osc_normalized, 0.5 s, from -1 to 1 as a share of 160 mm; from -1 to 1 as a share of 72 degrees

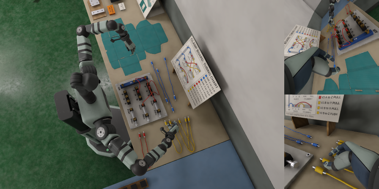R 510 -252 829, 0 71 -70, 100 0 0, 13, tips 13 22 105, 13 58 106, 6 36 62, -8 34 55. L 403 330 997, -1 0 -100, -45 89 1, 13, tips 13 -22 104, 13 -58 105, 6 -37 62, -8 -33 56. Base. Camera 254 -524 2408, 8 33 -94, 94 -33 -4

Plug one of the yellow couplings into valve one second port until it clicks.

[-0.007, 0.018, -0.107, -0.003, 0.001, -0.002, 0.67, 0.000, 0.000, 0.000, 0.001, -0.004, -0.006, 0.000, 0.000, 0.000, 0.000, 0.000, 0.000, 0.000, 0.000, 0.000, 0.000, 0.000, 0.000, 0.69, 0.000, 0.000, 0.000, 0.000, 0.000, 0.000, 0.000, 0.000, 0.000, 0.000, 0.000, 0.000, 0.000, 0.000, 0.000]
